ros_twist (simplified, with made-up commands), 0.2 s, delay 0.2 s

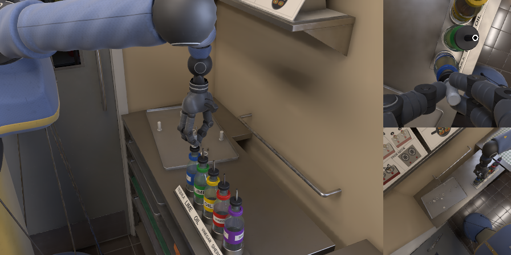R 590 -311 245, -5 -2 -100, -95 -30 5, 1, tips 0 -11 176, 15 11 178, -15 14 178. Base. Camera 197 -1327 919, 30 81 -50, 94 -35 0

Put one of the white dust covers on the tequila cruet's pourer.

twist: {linear: {x: 0.000, y: -0.003, z: -0.005}, angular: {x: 0.00, y: 0.00, z: 0.00}}
gripper: {position: 0.000}
thumb: {thumb_x: 0.000, thumb_y: 0.000, thumb_z: 0.000}
index: {index_x: 0.000, index_y: 0.000, index_z: 0.000}
middle: {middle_x: 0.000, middle_y: 0.000, middle_z: 0.000}
cmd_vel: {linear: {x: 0.000, y: 0.000}, angular: {z: 0.00}}
